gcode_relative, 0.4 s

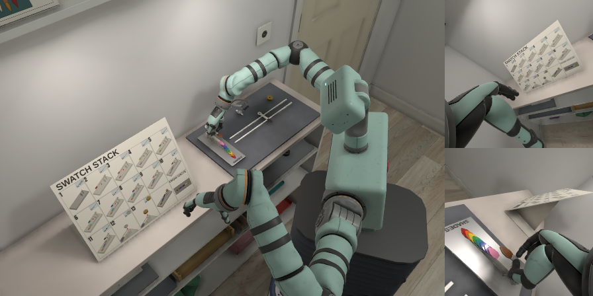R 565 -154 79, 0 0 -100, 51 86 0, 1, tips 14 29 90, 15 47 92, 5 37 57. L 421 356 329, 0 0 -100, -100 0 0, 81, tips 13 10 103, 18 -89 104, 3 -90 105. Base. Camera 235 859 1184, 19 -64 -75, -96 -29 0

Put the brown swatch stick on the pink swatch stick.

T1 G91 G1 X-0.4 Y0.7 Z-7.0 A1.4 B2.9 C-4.7 S0.0
